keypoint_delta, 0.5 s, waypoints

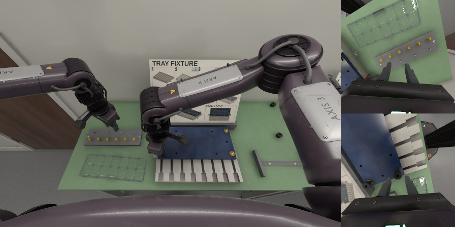R -40 554 221, 0 100 0, -26 0 -97, 38. L -257 535 315, 0 100 0, -87 0 50, 38. Base. Head 0 54. Camera 672, 0 81 59, 100 0 0

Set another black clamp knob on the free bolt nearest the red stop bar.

R501498501499500499499500499 L500500498500501500500500500 B500500500
